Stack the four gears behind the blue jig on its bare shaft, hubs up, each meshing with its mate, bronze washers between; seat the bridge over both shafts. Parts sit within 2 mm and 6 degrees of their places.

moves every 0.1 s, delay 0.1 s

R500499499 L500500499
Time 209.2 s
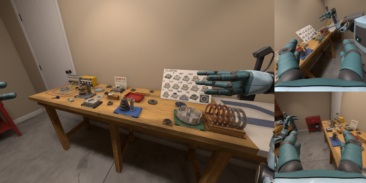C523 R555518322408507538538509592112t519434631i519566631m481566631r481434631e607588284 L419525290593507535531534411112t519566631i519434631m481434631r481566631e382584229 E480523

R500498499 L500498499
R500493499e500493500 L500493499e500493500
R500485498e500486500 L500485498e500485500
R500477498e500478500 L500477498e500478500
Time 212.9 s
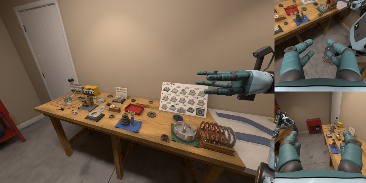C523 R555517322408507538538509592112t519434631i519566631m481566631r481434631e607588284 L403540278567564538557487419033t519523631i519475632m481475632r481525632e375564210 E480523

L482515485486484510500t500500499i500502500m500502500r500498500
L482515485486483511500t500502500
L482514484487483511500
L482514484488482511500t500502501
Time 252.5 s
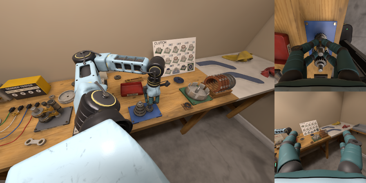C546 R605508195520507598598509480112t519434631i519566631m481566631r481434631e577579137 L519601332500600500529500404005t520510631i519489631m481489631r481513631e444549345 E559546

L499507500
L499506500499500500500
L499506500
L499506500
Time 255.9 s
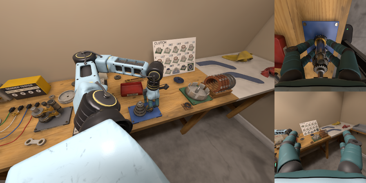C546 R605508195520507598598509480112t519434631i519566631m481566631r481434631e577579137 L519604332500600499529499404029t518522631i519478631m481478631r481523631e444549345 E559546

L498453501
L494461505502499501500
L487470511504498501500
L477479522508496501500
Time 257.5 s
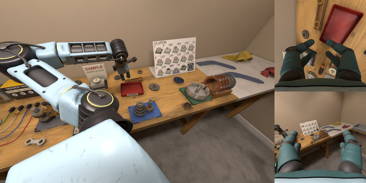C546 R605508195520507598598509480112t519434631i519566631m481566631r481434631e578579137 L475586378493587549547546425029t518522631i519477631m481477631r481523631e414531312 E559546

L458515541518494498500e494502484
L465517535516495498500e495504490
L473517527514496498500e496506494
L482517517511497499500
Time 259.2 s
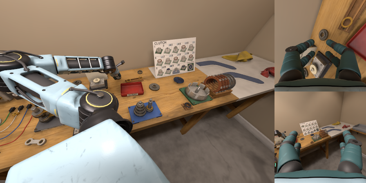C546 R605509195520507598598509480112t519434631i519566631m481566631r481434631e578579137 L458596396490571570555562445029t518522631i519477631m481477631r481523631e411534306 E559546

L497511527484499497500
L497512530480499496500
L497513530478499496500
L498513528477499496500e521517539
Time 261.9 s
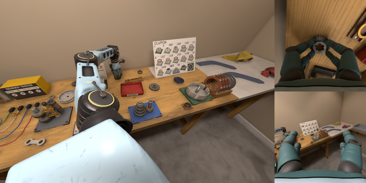C546 R605508195520507598598509480112t519434631i519566631m481566631r481434631e578579136 L456619419500600500562500422028t518522631i519478631m481478631r481522631e443551344 E559546

L499499499t500496500i500505500m500505500r500496500
Lt500496500i500505500m500505500r500496500
Li500499500m500500499r500496500
Lt500501500m500499500r500496500
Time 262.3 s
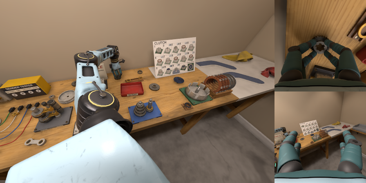C546 R605508195520507598598509480112t519434631i519566631m481566631r481434631e578579136 L455619419500600500562500422018t518517631i519483631m481483631r481518631e443551344 E559546

Lt500501500i500502499m500502499r500499500
Lt500496498i500510497m500510497r500493497
Lt500494498i500511497m500511497r500493497
hold
Li500507498m500507498r500494498
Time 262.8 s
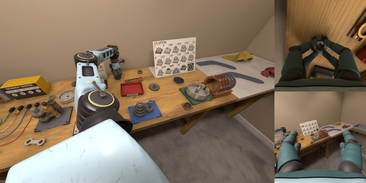C546 R605508195520507598598509480112t519434631i519566631m481566631r481434631e578579137 L455619419500600500562500422011t518514630i519487630m481488630r481513630e443551345 E559546

Lt500496499i500508497m500507497r500494498
Lt500495499i500509497m500508497r500492497
Lt500494498i500510496m500509496r500491496
L499499500i500511496m500511496r500490496
L499492500t500493497i500513495m500512495r500488495
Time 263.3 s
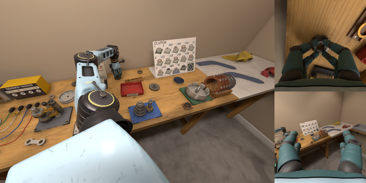C546 R605509195520507598598509480112t519434631i519566631m481566631r481434631e578579137 L455619419500600500562500422010t519513630i519488630m481489630r481512629e443551345 E559546

L500482499i500513494
L502467495t500494498i500510496m500509496r500491497
L506455489
L512446480501502500500t499494498i500511495m500510496r500490496
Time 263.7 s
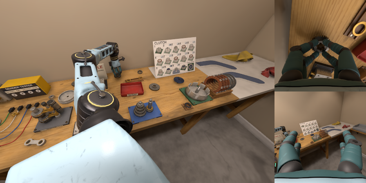C546 R605508195520507598598509480112t519434631i519566631m481566631r481434631e578579136 L456612418500600500562500422009t519513630i519488630m481490630r481512630e442550343 E559546

L519445471500503500500t499493497i500513494m500511494r500488494
L526449462500505500500t499492496i500515493m500513493r500486493
L530456456500505500500t499491496m500514493r500485493e478490483
L534463451500506499500e480494484
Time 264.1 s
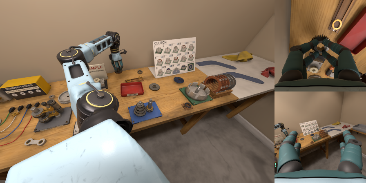C546 R605508195520507598598509480112t519434631i519566631m481566631r481434631e578579136 L462597411500600500560500420009t519513630i519488630m481490629r481512630e434545339 E559546

L536469448499506499500
L537474446499506499500
L538479445499506500500
L539482444499506500500
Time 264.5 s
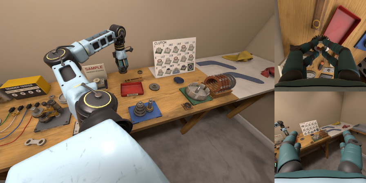C546 R605508195520507598598509480112t519434631i519566631m481566631r481434631e578579136 L475584392500600501554501416009t519513629i519488630m481490629r481512630e428543333 E559546

L540485443499506499500
L540488443498507499500
L540491443498507499500e507505507
L541493443499507499500
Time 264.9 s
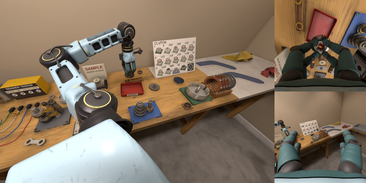C546 R605509195520507598598509480112t519434631i519566631m481566631r481434631e578579137 L489580373500600501547501412009t519513629i519488630m481490629r481512630e426542332 E559546

L541496443499507500500
L541498442499507500500
L540501442499507500500
L539504444499507499500
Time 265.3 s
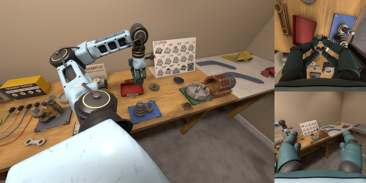C546 R605508195520507598598509480112t519434631i519566631m481566631r481434631e578579137 L503578354499600501540501408009t519513629i519488630m481490629r481512630e430544336 E559546

L537508446498507499500
L532512453498507499500
L526515461498507499500
L517518475499505499500
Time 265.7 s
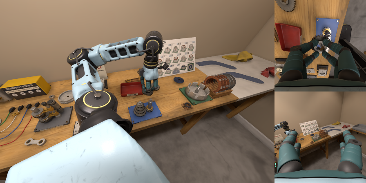C546 R605509195520507598598509480112t519434631i519566631m481566631r481434631e577579137 L515581337500600501532501405009t519513629i519488630m481490629r481512630e441547344 E559546

L509519486
L503518494
L500515497
L499509499500501500500
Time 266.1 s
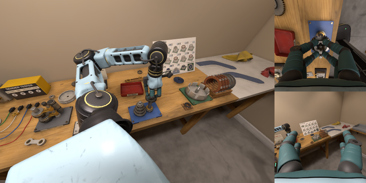C546 R605509195520507598598509480112t519434631i519566631m481566631r481434631e577579137 L519588332500600500529500404009t519513629i519488630m481490629r481512630e445549346 E559546

L499504499
hold
hold
hold
hold
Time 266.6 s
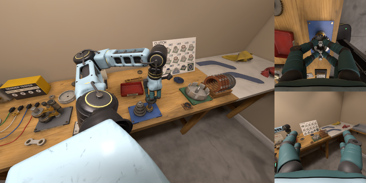C546 R605509195520507598598509480112t519434631i519566631m481566631r481434631e577579137 L519590332500600500528500404009t519513629i519488630m481490629r481512630e445549346 E559546

hold
hold
L499499500
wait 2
L498501500499501499500
L498503500499502499500
L498504500499503499500
L498505500
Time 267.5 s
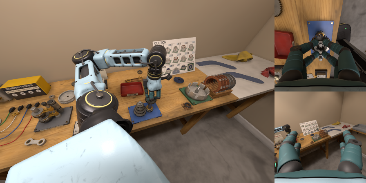C546 R605509195520507598598509480112t519434631i519566631m481566631r481434631e577579137 L519591332501600499527499404009t519513629i519488630m481490629r481512630e444548345 E559546

L499506500
L499506499
L499506499
L498506499
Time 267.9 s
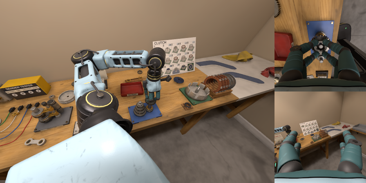C546 R605509195520507598598509480112t519434631i519566631m481566631r481434631e577579137 L519593332501600499525499403009t519513629i519488630m481490629r481512630e443548345 E559546

L499506500
L499506500
L499506500
L498506500
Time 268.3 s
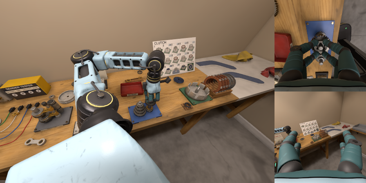C546 R605509195520507598598509480112t519434631i519566631m481566631r481434631e577579137 L519595332501600499525499403009t519513629i519488630m481490629r481512630e443548345 E559546

L499506500
L499506500
L499507500
L498507500
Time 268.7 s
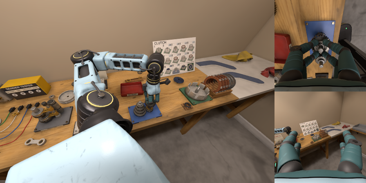C546 R605509195520507598598509480112t519434631i519566631m481566631r481434631e577579137 L519598332501600499525499403009t519513629i519488630m481490629r481512630e443549345 E559546

L499506500
L499506500
L499506500
L499506500
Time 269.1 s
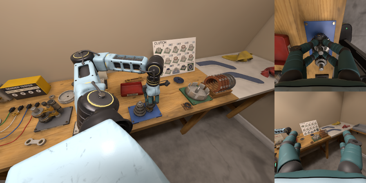C546 R605509195520507598598509480112t519434631i519566631m481566631r481434631e577579137 L519600332501600499525499403009t519513629i519488630m481490629r481512630e442549345 E559546

L499506500
L499506500
L499506500
L499506500500500500500
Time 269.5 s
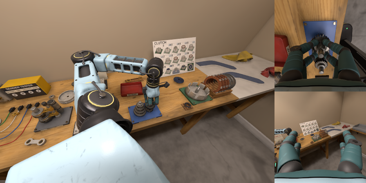C546 R605509195520507598598509480112t519434631i519566631m481566631r481434631e577579137 L519603332501600499525499403009t519513629i519488630m481490629r481512630e442549345 E559546

L499506500
L499506500
L499506500
L499506500
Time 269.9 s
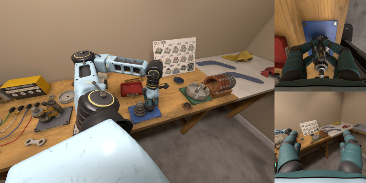C546 R605509195520507598598509480112t519434631i519566631m481566631r481434631e577579137 L519605332501600499525499403009t519513629i519488630m481490629r481512630e443549345 E559546

L499506500
L499507500
L499505500
L499503500
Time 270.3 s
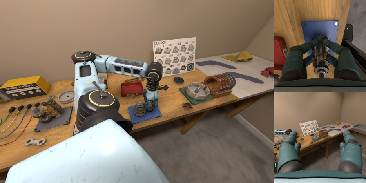C546 R605509195520507598598509480112t519434631i519566631m481566631r481434631e577579137 L519608332501600499525499403009t519513629i519488630m481490629r481512630e443549345 E559546

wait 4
Lt499493498i500513494m500511495r500488495
L499500500t499500500i500504498m500502499r500497499
Lt499507501i500494500m500492501r500506501
L499498500t499509501i500490501m500489501r500509501
L499491499t499509502i500489502m500488502r500511502
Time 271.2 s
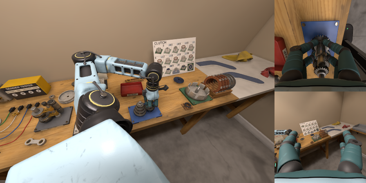C546 R605509195520507598598509480112t519434631i519566631m481566631r481434631e577579137 L519608332501600499525499403010t519514630i519488630m481489629r481513630e443549345 E559546

L499481499t500504501i500493501m500493501r500507501
L498467499
L498457500r500501500
L498455502i500501500r500499500
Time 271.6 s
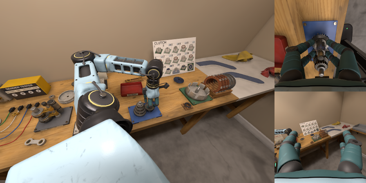C546 R605509195520507598598509480112t519434631i519566631m481566631r481434631e577579137 L519604332501600499525499403028t518522631i519478631m481479631r481522631e442549345 E559546

L498459505501498500500i500501500r500499500
L496470511503493500500
L494479518506488499500
L492487526509484497500
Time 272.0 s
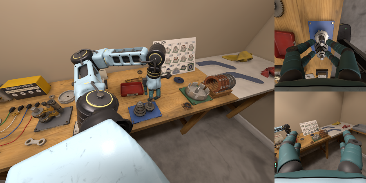C546 R605509195520507598598509480112t519434631i519566631m481566631r481434631e577579137 L518588334502600500528500404027t519522631i519479631m481478631r481522631e443548345 E559546

L491491532511481496500
L490494537512480495500
L489497539512479494500
L489499540512479493500
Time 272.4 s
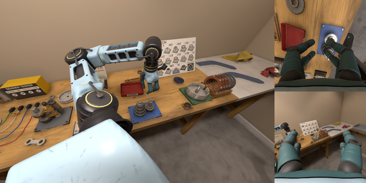C546 R605509195520507598598509480112t519434631i519566631m481566631r481434631e578579137 L516585344504599512547509412027t519522631i519479631m481478631r481521631e439546342 E559546

L489500540511479493500
L489501539511480492500
L489503540511480491500e484496488
L488505540511481490500
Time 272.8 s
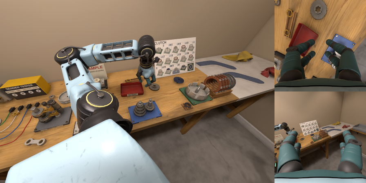C546 R605509195520507598598509480112t519434631i519566631m481566631r481434631e578579137 L513585358507596526569514429027t519522631i519479631m481478631r481521631e433543338 E559546

L489506540511481490500
L489507539511481489500
L490508539511481488500
L489510538511481487500
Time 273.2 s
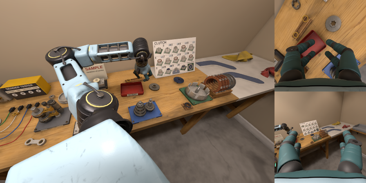C546 R605509195520507598598509480112t519434631i519566631m481566631r481434631e578579137 L509587373511591540585513448027t519522631i519479631m481478631r481521631e429542335 E559546

L490512537510482487500
L490514536510483486500
L490517534510483485500
L491519532510483485500
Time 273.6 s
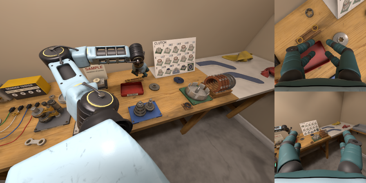C546 R605509195520507598598509480112t519434631i519566631m481566631r481434631e578579137 L506590386513584553595504469027t519522631i519479631m481478631r481521631e426540332 E559546

L492522528509485485500
L494523522508487486500
L496523515507489488500
L497520509505492491500
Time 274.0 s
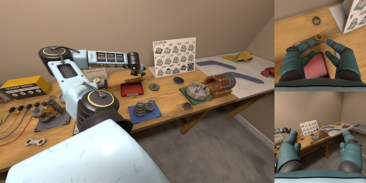C546 R605508195520507598598509480112t519434631i519566631m481566631r481434631e578579137 L503596396516576563599492486027t519522631i519479631m481478631r481521631e426540331 E559546

L498516504503495493500
L499510501502497496500
hold
hold
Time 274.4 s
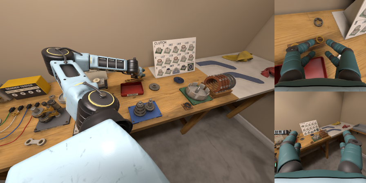C546 R605508195520507598598509480112t519434631i519566631m481566631r481434631e578579137 L503603400517570569598481495027t519522631i519479631m481478631r481521631e426541332 E559546

hold
hold
L500501504497500501500
L502502509494500502500
L503504514489500503500
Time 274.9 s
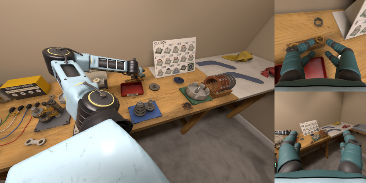C546 R605509195520507598598509480112t519434631i519566631m481566631r481434631e578579137 L503604400517570569598481495027t519522631i519479631m481478631r481521631e427541333 E559546

L504505517484500504500
L505505519480500505500
L506505519478500505500
L506506517477500505500
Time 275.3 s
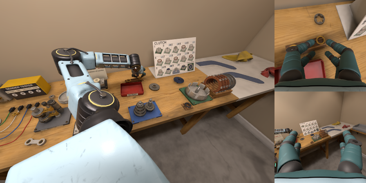C546 R605509195520507598598509480112t519434631i519566631m481566631r481434631e578579137 L504605404514580559599484498027t519522631i519479631m481478631r481521631e432544337 E559546

L505507516477500505500
L504508514477500505500
L504508513477500506500
L503509512478500506500
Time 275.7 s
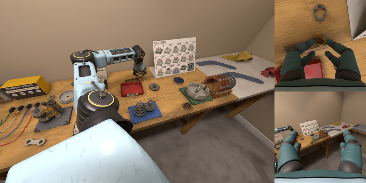C546 R605508195520507598598509480112t519434631i519566631m481566631r481434631e578579137 L506609411508595531600491502027t519522631i519479631m481478631r481521631e443550345 E559546

L503511509479500505500
L502513506484500504500
L500515503488500503500
L499515501
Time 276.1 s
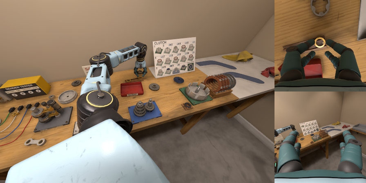C546 R605508195520507598598509480112t519434631i519566631m481566631r481434631e577579136 L507613414502600506600498503027t519522631i519479631m481478631r481521631e459556350 E559546

L499515500
L498511499500500501500
hold
L499501500
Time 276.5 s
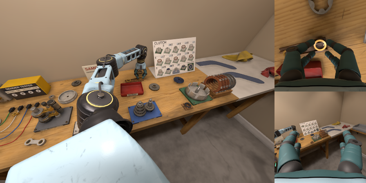C546 R605508195520507598598509480112t519434631i519566631m481566631r481434631e577579136 L507618414500600500600500503027t519522631i519479631m481478631r481521631e464558351 E559546

hold
hold
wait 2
L499500500t500495500i500505500m500505500r500495500
L500501500
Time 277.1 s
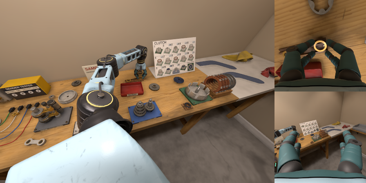C546 R605508195520507598598509480112t519434631i519566631m481566631r481434631e577579136 L507618414500600500600500503027t519522631i519479631m481478631r481521631e464558351 E559546

L500501500t500495500i500505500r500495500
Lt500495500i500505500m500505500r500495500
Lt500495500i500505500m500505500r500495500
Lt500495500i500505500m500505500r500495500
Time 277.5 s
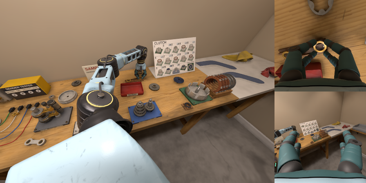C546 R605508195520507598598509480112t519434631i519566631m481566631r481434631e577579136 L507619415500600500600500503016t519516631i519484631m481483631r481516631e464558351 E559546

Lt500495500i500505500m500505500r500495500
Lt500494500i500505500m500505500r500495500
Lt500494500i500501500m500505500r500495500
Lt500497498i500505498m500505498r500495498
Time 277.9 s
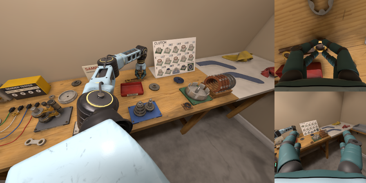C546 R605508195520507598598509480112t519434631i519566631m481566631r481434631e577579137 L507619415500600500600500503007t519511632i519488632m481488631r481512632e464558351 E559546

Lt500494496i500510495m500510495r500491495
Lt499492495i500515493m500514493r500487493
hold
L499499500i500514494
L499492500
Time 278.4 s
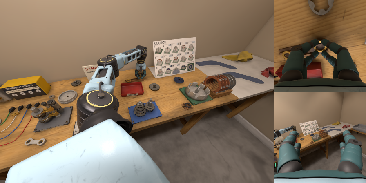C546 R605508195520507598598509480112t519434631i519566631m481566631r481434631e577579137 L507619415500600500600500503007t519511631i519488631m481488631r481512631e464558351 E559546

L499482499
L500467496500501499500
L500456490500503499500
L502448481500507500500
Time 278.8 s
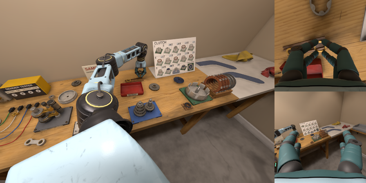C546 R605508195520507598598509480112t519434631i519566631m481566631r481434631e577579136 L507612414500600500600500502007t519511631i519488631m481488631r481512631e463557351 E559546

L503446472499512500500
L504449462499517500500
L505455455499520500500
L506463449499521501500
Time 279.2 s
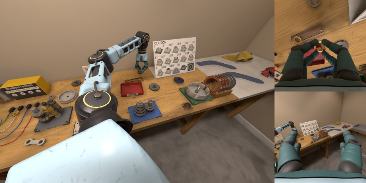C546 R605508195520507598598509480112t519434631i519566631m481566631r481434631e577579136 L508594405501600500599499487007t519511631i519488631m481488631r481512631e457552350 E559546

L506469446499522501500
L507475444499522500500
L507480443499522500500
L507484443499522500500
